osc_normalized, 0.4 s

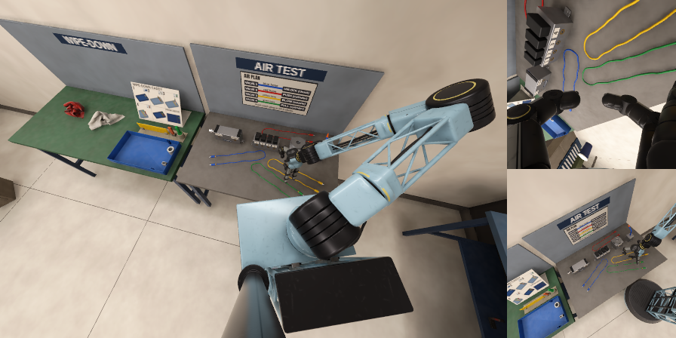R 512 -57 227, 39 29 -87, -87 -19 -45, 31, tips 0 -29 158, 30 123 158, 0 26 160, -30 123 159. Camera 2 195 1183, 45 -6 -89, -13 -99 0

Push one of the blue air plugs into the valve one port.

[0.190, 0.383, -0.134, 0.394, -0.002, 0.033, 0.60, 0.000, 0.000, 0.000, 0.000, 0.000, 0.000, 0.000, 0.000, 0.000, 0.000, 0.000, 0.000]
